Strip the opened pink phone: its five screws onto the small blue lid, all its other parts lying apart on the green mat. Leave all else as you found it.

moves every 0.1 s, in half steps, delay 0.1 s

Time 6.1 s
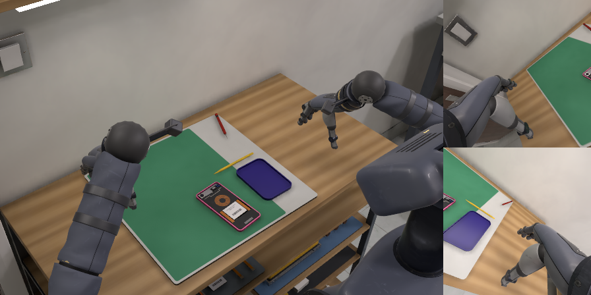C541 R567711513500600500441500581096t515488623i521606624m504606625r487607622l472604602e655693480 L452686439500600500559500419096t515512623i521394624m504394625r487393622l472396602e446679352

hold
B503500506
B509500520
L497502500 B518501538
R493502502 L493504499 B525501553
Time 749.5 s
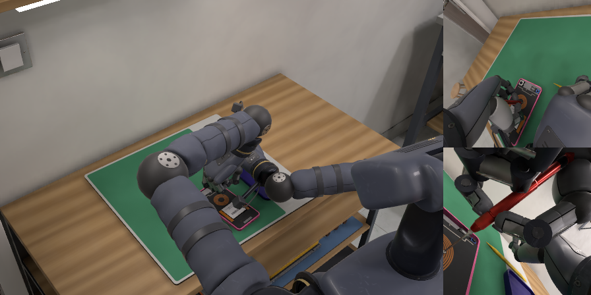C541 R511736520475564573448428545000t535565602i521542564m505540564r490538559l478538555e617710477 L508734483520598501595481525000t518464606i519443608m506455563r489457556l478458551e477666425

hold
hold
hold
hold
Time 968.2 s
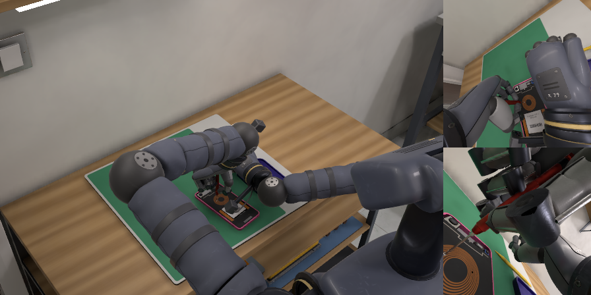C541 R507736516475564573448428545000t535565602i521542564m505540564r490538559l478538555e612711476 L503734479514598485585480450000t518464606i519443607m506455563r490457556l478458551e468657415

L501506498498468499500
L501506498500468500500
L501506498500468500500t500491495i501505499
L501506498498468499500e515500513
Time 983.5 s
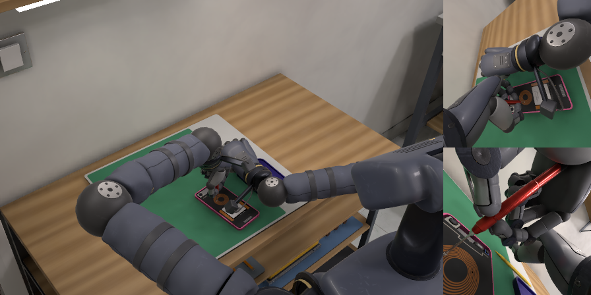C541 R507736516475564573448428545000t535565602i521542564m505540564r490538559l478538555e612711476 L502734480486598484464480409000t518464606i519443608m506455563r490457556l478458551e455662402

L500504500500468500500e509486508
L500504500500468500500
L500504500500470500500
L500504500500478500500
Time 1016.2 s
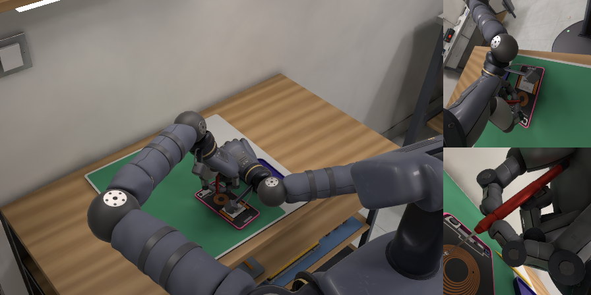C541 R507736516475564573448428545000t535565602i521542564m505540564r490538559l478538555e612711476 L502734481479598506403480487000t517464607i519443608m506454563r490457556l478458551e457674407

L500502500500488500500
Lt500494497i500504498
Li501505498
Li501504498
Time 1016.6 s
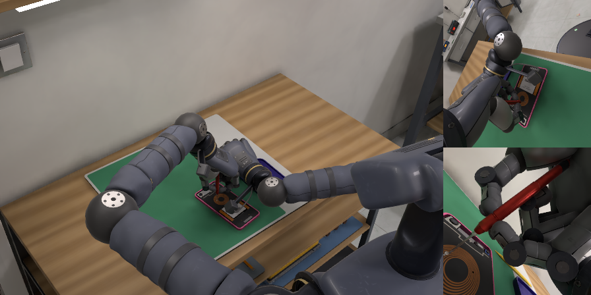C541 R507736516475564573448428545000t535565602i521542564m505540564r490538559l478538555e612711476 L502734481478598504404480480000t517464607i519443608m506455563r490457556l478458551e456674407

Li501505498
Lt501493496
Lt501492496i501506497
hold
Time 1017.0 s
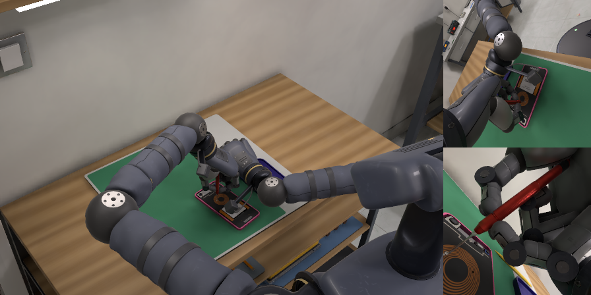C541 R507736516475564573448428545000t535565602i521542564m505540564r490538559l478538555e612711476 L502734481478598504404480480000t517464607i519443608m506455563r490457556l478458551e456674407

hold
hold
hold
L498502499500498500500
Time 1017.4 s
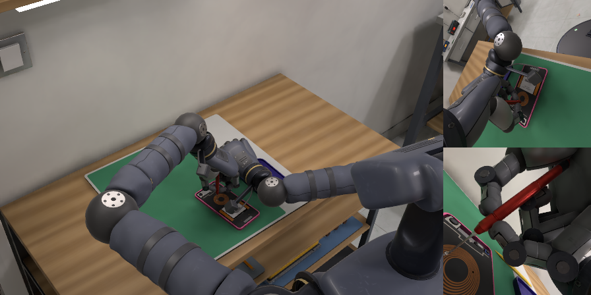C541 R507736516475564573448428545000t535565602i521542564m505540564r490538559l478538555e612711476 L502734481478598504404480480000t518464607i519443608m506455563r490457556l478458551e456674407

L498502499500496500500
L500502497500496500500
L500502497500496500500
hold
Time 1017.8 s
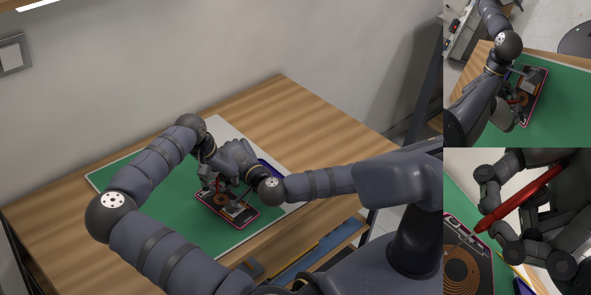C541 R507736516475564573448428545000t535565602i521542564m505540564r490538559l478538555e612711476 L502734481478598504405480478000t518464607i519443608m506455563r490457556l478458551e456673406

hold
hold
hold
hold
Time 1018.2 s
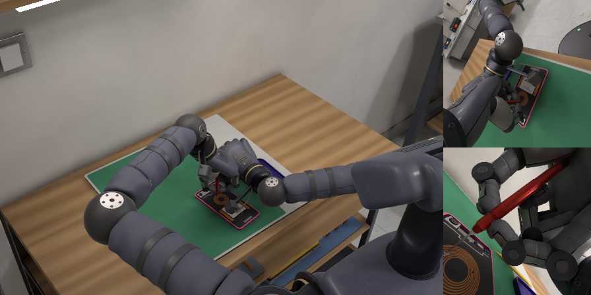C541 R507736516475564573448428545000t535565602i521542564m505540564r490538559l478538555e612711476 L502734481479598504405480477000t518464607i519443608m506455563r490457556l478458551e455673406

L500502500500498500500
L499502502500496500500
Le502492501
L499502502500498500500
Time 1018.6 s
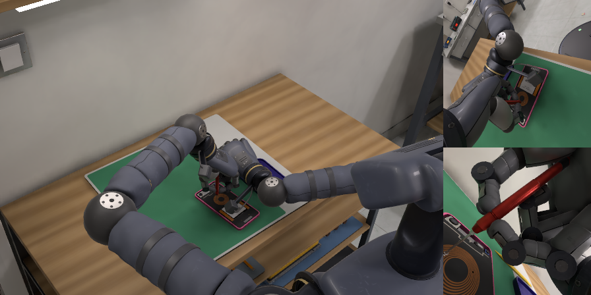C541 R507736516475564573448428545000t535565602i521542564m505540564r490538559l478538555e612711476 L502734481479598503405480475000t518464607i519443608m506455563r490457556l478458551e455673406

L500502500500498500500
hold
hold
hold
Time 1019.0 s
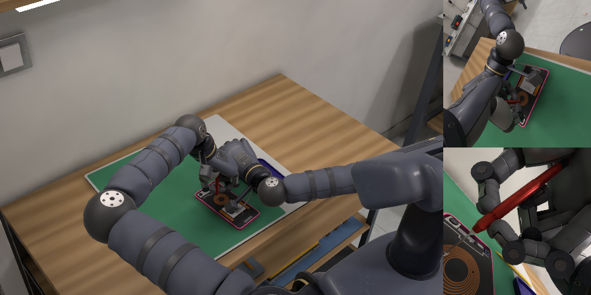C541 R507736516475564573448428545000t535565602i521542564m505540564r490538559l478538555e612711476 L502734481479598503405480474000t518464607i519443608m506455563r490457556l478458551e456672406

hold
hold
L499502502500498500500
L500502503500496500500
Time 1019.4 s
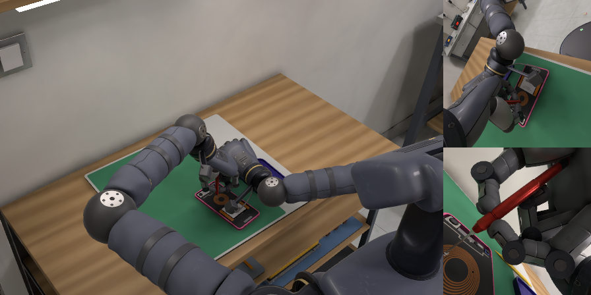C541 R507736516475564573448428545000t535565602i521542564m505540564r490538559l478538555e612711476 L502734481479598503405480474000t518464607i519443608m506455563r490457556l478458551e456672406

L500502503500496500500
L502502501502496501500
hold
L499502502
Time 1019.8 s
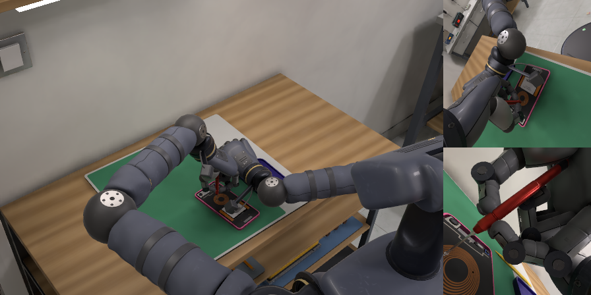C541 R507736516475564573448428545000t535565602i521542564m505540564r490538559l478538555e612711476 L502734481478598502406480471000t518464607i519443608m506455563r490457556l478458551e455672406

hold
hold
hold
L499504502500496500500
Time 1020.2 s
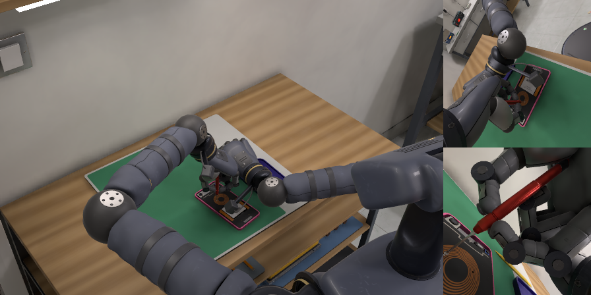C541 R507736516475564573448428545000t535565602i521542564m505540564r490538559l478538555e612711476 L502734481478598502406480471000t518464607i519443608m506455563r490457556l478458551e455672406

L499504502500492500500
L500504500500486500500
L500506500500480500500
L499506502500476500500
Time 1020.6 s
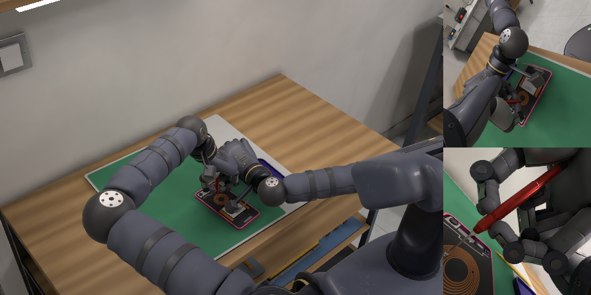C541 R507736516475564573448428545000t535565602i521542564m505540564r490538559l478538555e612711476 L502734481478598501408480465000t518464607i519443608m506455563r490457556l478458551e455672405

L497504500500474500500
L498504499500472500500
L498506499500470500500
L498506499500470500500e499480494
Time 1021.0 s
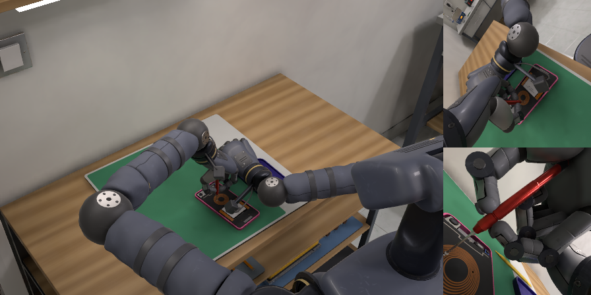C541 R507736516475564573448428545000t535565602i521542564m505540564r490538559l478538555e612711476 L502734481479598497417480449000t518464607i519443608m506455563r490457556l478458551e454670403

L498504499500470500500
L500504500499470502500
L499506502499470502500
L498506499500472500500
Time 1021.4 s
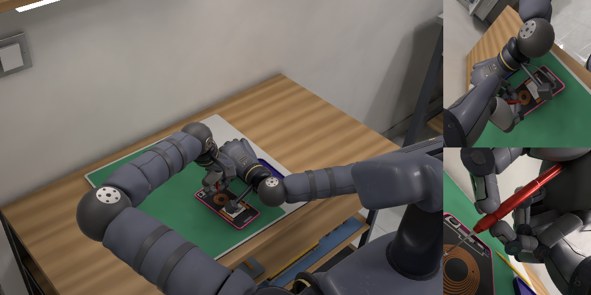C541 R507736516475564573448428545000t535565602i521542564m505540564r490538559l478538555e612711476 L502734481480598492430480431000t518464607i519443608m506455563r490457556l478458551e454666402

L498504499500472500500
L498504499500470500500
L500506500500470500500
L500506500500470500500
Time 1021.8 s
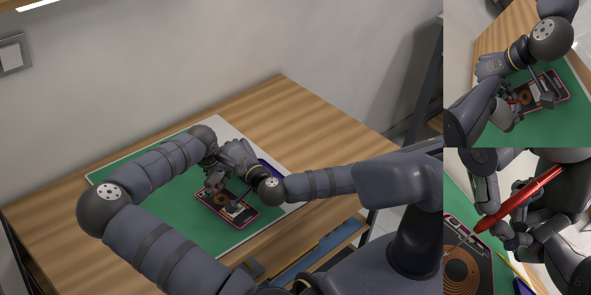C541 R507736516475564573448428545000t535565602i521542564m505540564r490538559l478538555e612711476 L502734480482598488447480418000t518464607i519443608m506455563r490457556l478458551e454664402

L498504499499472502500
L498504499499472502500
L500506500500470500500e507482504
L500506500500470500500
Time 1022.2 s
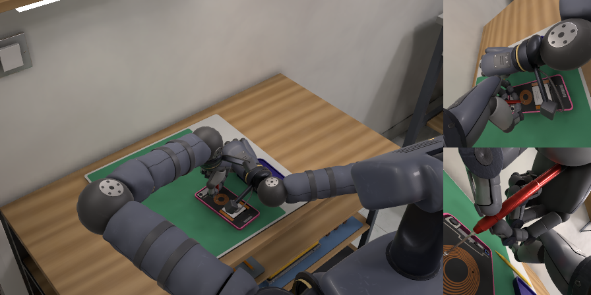C541 R507736516475564573448428545000t535565602i521542564m505540564r490538559l478538555e612711476 L502734480485598484466480408000t518464607i519443608m506455563r490457556l478458551e455662402

L498504499500472500500
L500504500500472500500
L500506500499472502500
L501504498499476502500
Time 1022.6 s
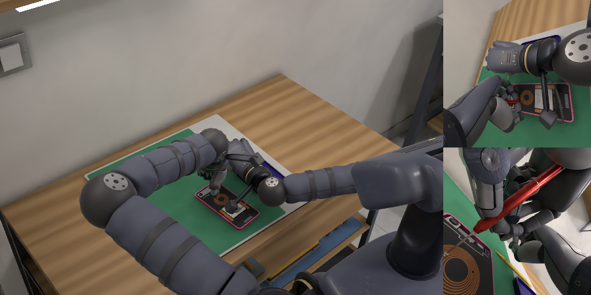C541 R507736516475564573448428545000t535565602i521542564m505540564r490538559l478538555e612711476 L502734480489598481486480403000t518464607i519443608m506455563r490457556l478458551e457659403

L501504498500484500500
L500506500500492500500
hold
hold
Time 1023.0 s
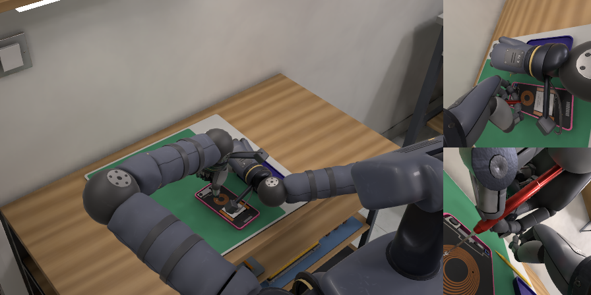C541 R507736516475564573448428545000t535565602i521542564m505540564r490538559l478538555e612711476 L502734480491598480499480402000t518464607i519443608m506455563r490457556l478458551e458658404

hold
hold
hold
hold
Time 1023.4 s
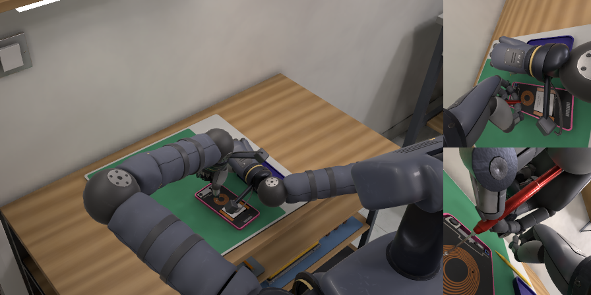C541 R507736516475564573448428545000t535565602i521542564m505540564r490538559l478538555e612711476 L502734480491598480499480402000t518464607i519443608m506455563r490457556l478458551e458658404

L500504500500496500500
L500504500500490500500
L500506500500484500500
L501504498500480500500
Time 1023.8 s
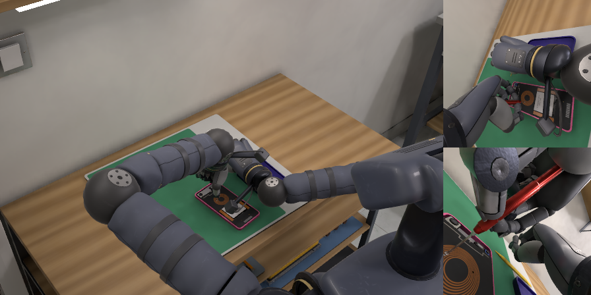C541 R507736516475564573448428545000t535565602i521542564m505540564r490538559l478538555e612711476 L502734480492598480502480402000t518464607i519443608m506455563r490457556l478458551e458658405

L501504498500474500500
L500506500499470502500
L500504500499468502500e514490514
L501504498500468500500
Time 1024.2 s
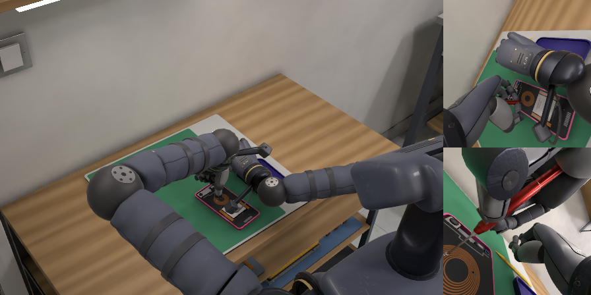C541 R507736516475564573448428545000t535565602i521542564m505540564r490538559l478538555e612711476 L502734479496598479520480404000t518464607i519443608m506455563r490457556l478458551e460657406

L501506498500468500500
L500506497500468500500
L501506498500468500500
L501506498498468499500e515492513
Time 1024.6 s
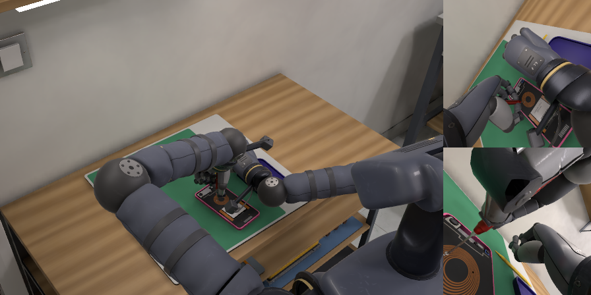C541 R507736516475564573448428545000t535565602i521542564m505540564r490538559l478538555e612711476 L502734479501598479543480412000t518464607i519443608m506455563r490457556l478458551e462656409

L500506500498468499500
L501504498499468502500
L501504498499468502500
L501506498500468500500
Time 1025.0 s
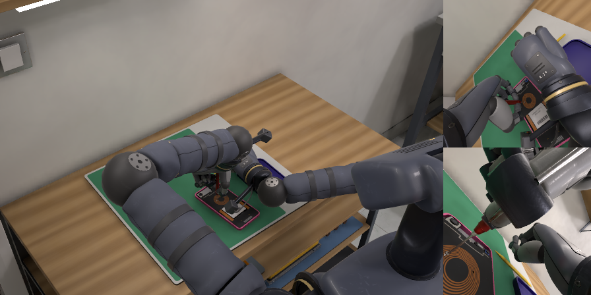C541 R507736516475564573448428545000t535565602i521542564m505540564r490538559l478538555e612711476 L502734479506598479562480424000t518464607i519443608m506455563r490457556l478458551e465654412

L501506498500468500500
L501504498498468499500
L501504498498470499500
L503506500500470500500
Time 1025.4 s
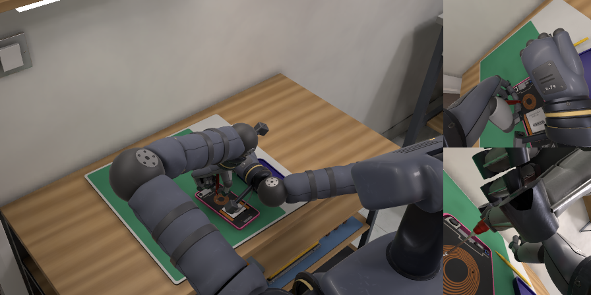C541 R507736516475564573448428545000t535565602i521542564m505540564r490538559l478538555e612711476 L503734479511598481578480441000t518464607i519443608m506455563r490457556l478458551e468655414

L501506498499468502500
L501504498497468500500e518498515
L503506500498468499500
L501506498500468500500
